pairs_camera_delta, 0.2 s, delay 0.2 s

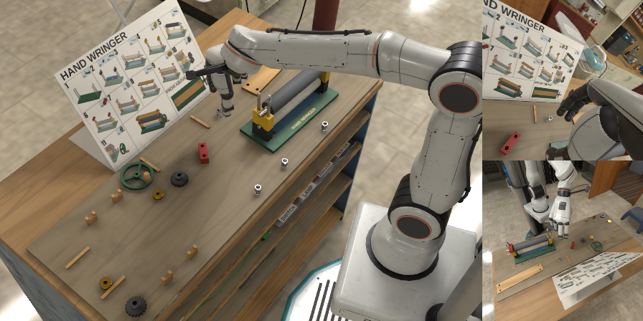R -46 -157 1370, 0 62 79, -27 -76 60, 66, tips 21 23 177, 34 110 178, 9 110 178, -14 57 93, -30 55 84. Camera 1172, 1 -63 -78

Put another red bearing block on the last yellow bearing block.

position x=-42 y=+70 z=+36 rotation rx=-0.6 ry=+2.6 rz=+4.2 thumb thumb_x=+0 thumb_y=+0 thumb_z=+0 index index_x=+0 index_y=-1 index_z=+0 middle middle_x=+0 middle_y=+0 middle_z=+0 ring ring_x=+0 ring_y=+0 ring_z=+0 little little_x=+0 little_y=+0 little_z=+0
